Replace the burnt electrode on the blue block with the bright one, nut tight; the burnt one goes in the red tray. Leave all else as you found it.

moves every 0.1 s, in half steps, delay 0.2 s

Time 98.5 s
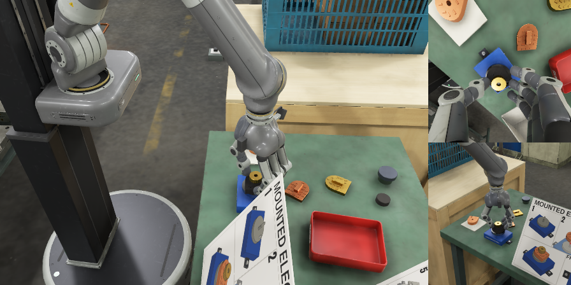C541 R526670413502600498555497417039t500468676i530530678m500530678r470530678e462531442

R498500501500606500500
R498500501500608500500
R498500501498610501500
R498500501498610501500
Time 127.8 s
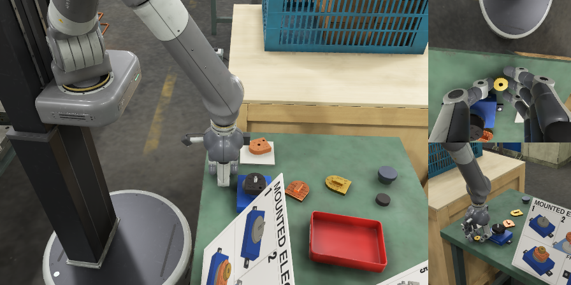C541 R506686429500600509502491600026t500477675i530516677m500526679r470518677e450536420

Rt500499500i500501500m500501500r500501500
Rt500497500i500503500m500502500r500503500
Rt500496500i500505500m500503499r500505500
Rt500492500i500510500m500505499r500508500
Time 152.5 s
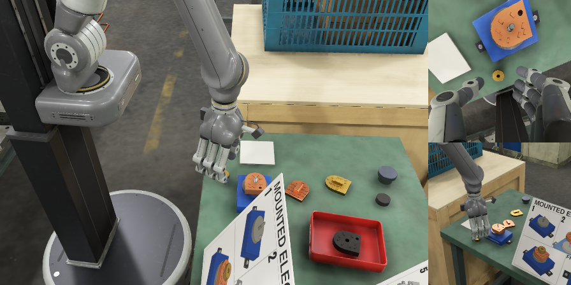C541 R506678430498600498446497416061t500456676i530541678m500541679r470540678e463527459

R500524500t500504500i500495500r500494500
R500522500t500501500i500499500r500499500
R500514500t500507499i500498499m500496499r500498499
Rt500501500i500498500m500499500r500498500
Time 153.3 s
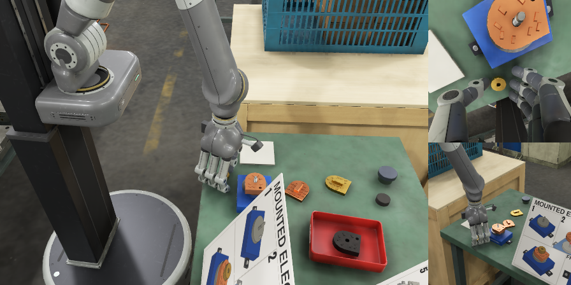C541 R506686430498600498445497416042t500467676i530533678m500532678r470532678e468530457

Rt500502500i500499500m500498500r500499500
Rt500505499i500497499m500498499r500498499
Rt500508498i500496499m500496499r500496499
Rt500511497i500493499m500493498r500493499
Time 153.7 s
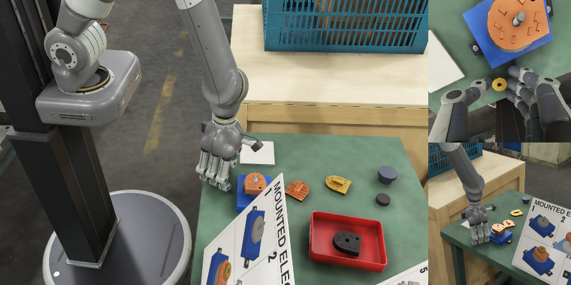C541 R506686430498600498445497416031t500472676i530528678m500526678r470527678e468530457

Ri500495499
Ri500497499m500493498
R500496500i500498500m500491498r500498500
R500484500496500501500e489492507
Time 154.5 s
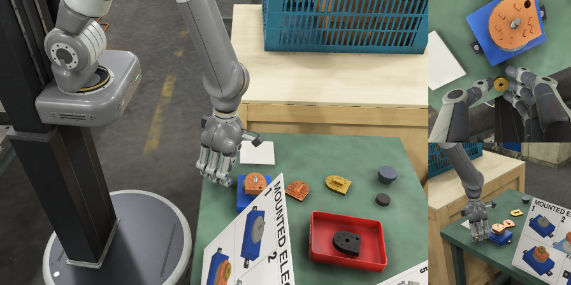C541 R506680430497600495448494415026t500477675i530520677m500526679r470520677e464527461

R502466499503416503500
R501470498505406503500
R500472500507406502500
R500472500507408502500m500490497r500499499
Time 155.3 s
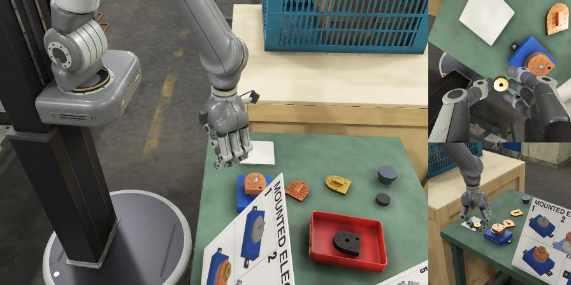C541 R507666430500600498565498424026t500477675i530520677m500526679r470518676e448521455

R513476488504412499500
R517478485502410499500
R522486484502410499500
R523492479504410499500
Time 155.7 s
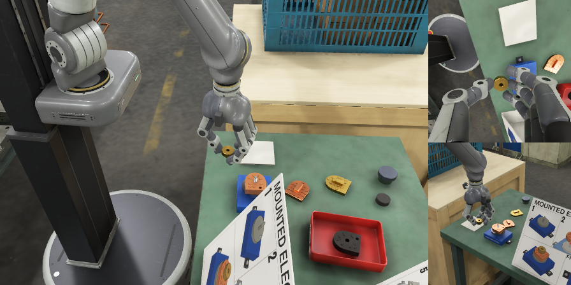C541 R510661428501600501599499483026t500477675i530520677m500526679r470518676e445520452

R527496478504408499500
R527496476504406499500
R527498478504406499500
R527498478504406499500e508518454
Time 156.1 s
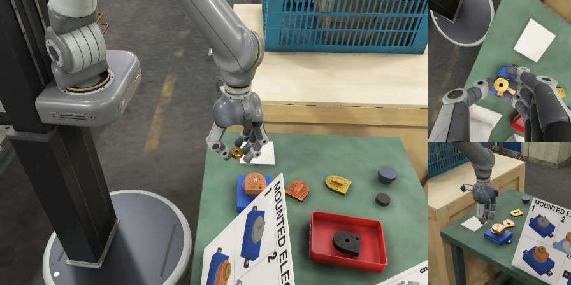C541 R515659423500600504585498552026t500477675i530520677m500526679r470518676e447523445

R525500477503404497500
R525500477503402497500
R525502479503400497500
R525504479503400497500
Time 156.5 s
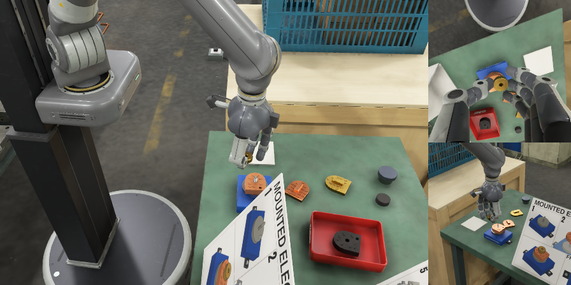C541 R521659418497600506527495596026t500477675i530520677m500526679r470518676e450528435

R521510480505402496500
R520516482505402496500
R513520488503412497500
R505520496503430497500
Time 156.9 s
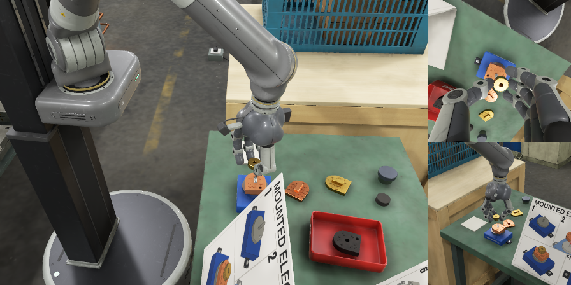C541 R526661413494600507452492587026t500477675i530520677m500526679r470518676e452534425

R500512500501458498500
R500504500499484498500t500506499i500499500m500489497
R500500500
hold
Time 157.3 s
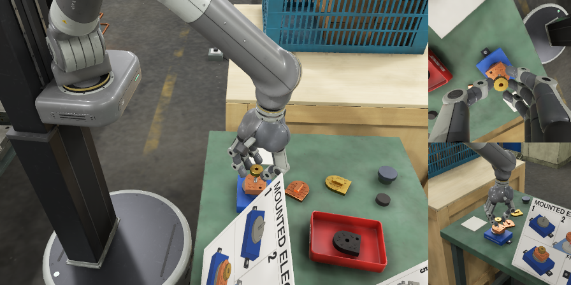C541 R527664413494600506424491565026t500477675i530520677m500526679r470518676e453537421

hold
R498502501
R496506501
R498508501
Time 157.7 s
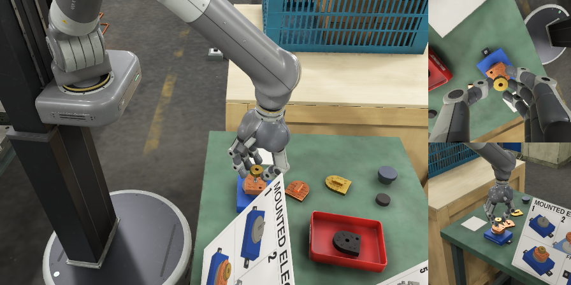C541 R527665413494600506425492565026t500476675i530519677m500526679r470518676e453537421

R500506500
R500504500
R498506501
R498506501
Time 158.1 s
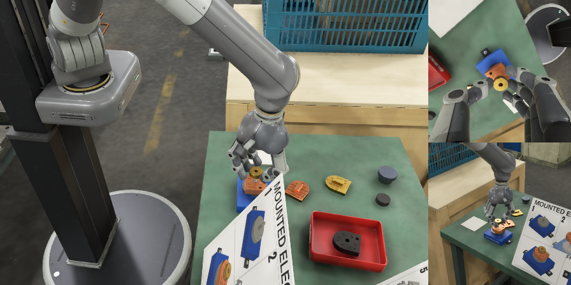C541 R527666413494600506425492565026t500476675i530519677m500526679r470518676e453537421

R500506500
R500506500
hold
hold
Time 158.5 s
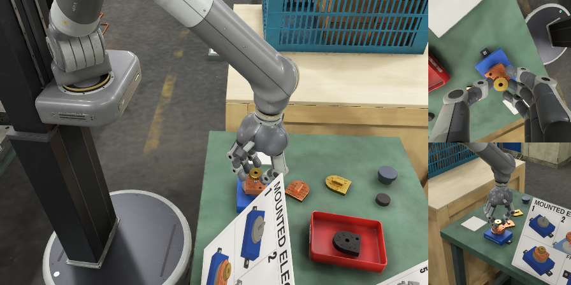C541 R526668413494600506425492565026t500476676i530519677m500526679r470518676e454538420

R500502500
R500506500
R500508500
R500508500
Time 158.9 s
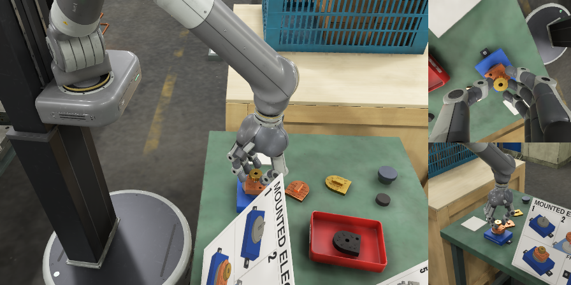C541 R527669413494600506425492565026t500476676i530519677m500526679r470518676e454538420

hold
hold
R498500499500522500500
R498500499500550500500
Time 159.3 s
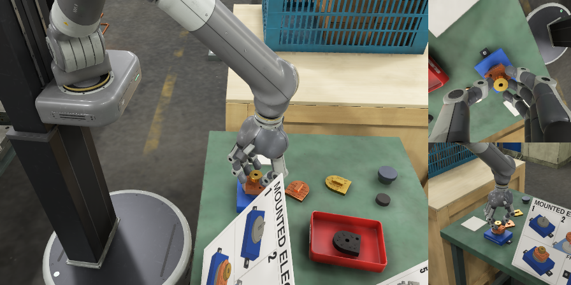C541 R527669413494600506425492565026t500476675i530519677m500526679r470518676e455539420

R498502501500576500500
R498502501500598500500t500507498m500488496r500499500
R500500500500606500500
R501500502500606500500
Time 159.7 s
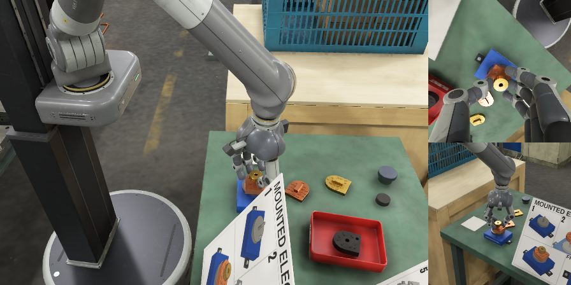C541 R526670413498600508471492595026t500477675i530519677m500526679r470518676e455536423

R501500502500606500500
R502500501498604501500
R504500501499600502500
R504500501500600500500
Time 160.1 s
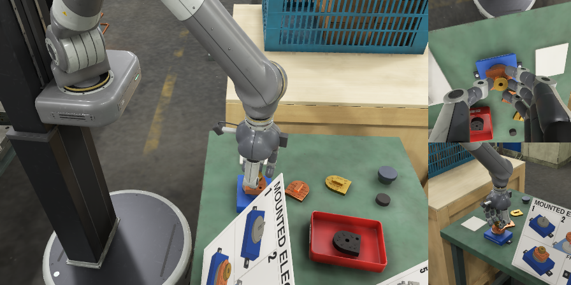C541 R526670413504600506550493587026t500476675i530519677m500526678r470518676e456532431

R504500501500602500500
R504500501500602500500
R506500498498600501500
R506500498498600501500
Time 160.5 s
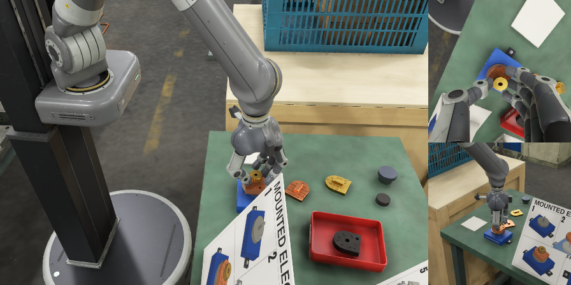C541 R526670413507600502596493526026t500475676i530519677m500525678r470518676e458530439

R506502498498602501500
R503502497500602500500m500491498
R503500497500602500500
R505500497498604501500
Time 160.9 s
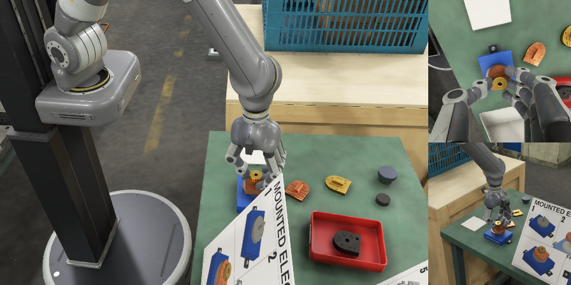C541 R526670413505600497586494450026t500475676i530519677m500524678r470518676e463529448

R503502495498604501500
R503502495500608500500
R503502495500610500500
R501502496500610500500
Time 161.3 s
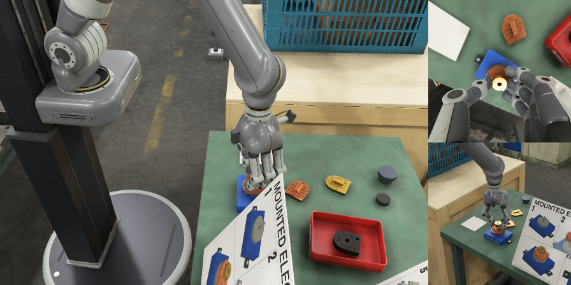C541 R526670414501600495522495403026t500474676i530519677m500523678r470518676e468531456

R501502496498612501500
R501502496498612501500e526516528
R499502496500612500500
R496500495500612500500t500511497
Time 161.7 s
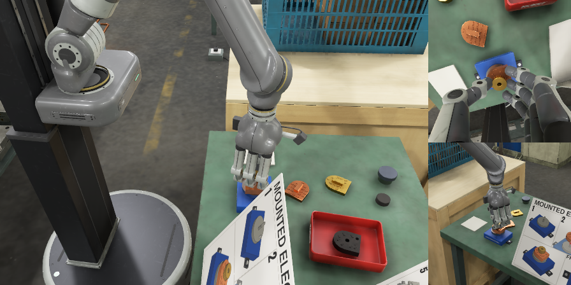C541 R526670414497600496440495420026t500474676i530519677m500523678r470518676e473533464

R497502497500612500500
R497502497500612500500
R497500497500612500500
R496502499500612500500t500510497
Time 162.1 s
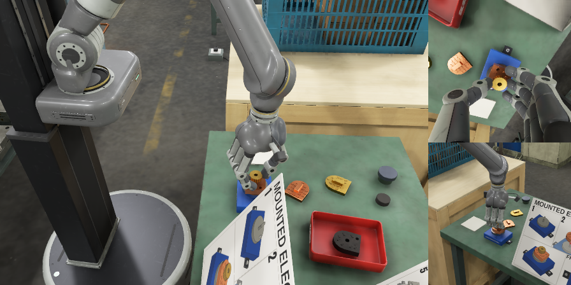C541 R526670414496600500400496495026t500474676i530519677m500524678r470518676e478537470

R496502499500612500500
R496502499500612500500
R496502501499610502500
R496502501499596502500e530540550
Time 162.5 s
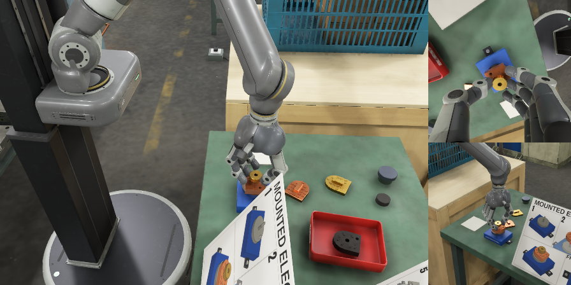C541 R526670414499600503432497573026t500475676i530519677m500524678r470518676e484542479

R496502501500576500500e535554559
R496500501500546500500e528546548
hold
R497502503500502500500
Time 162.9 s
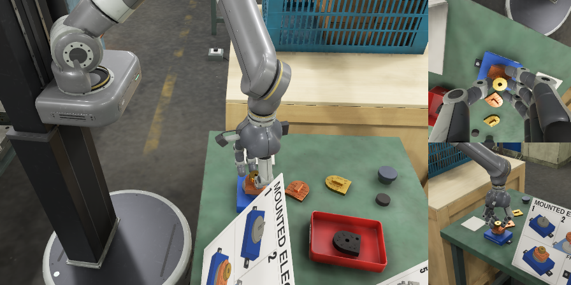C541 R526670414500600503483497599026t500475676i530519677m500524679r470518676e490552490

hold
Rt500509497m500492497
Rt500504499m500496499e503506503
R497500503t500499500m500501500e506512509
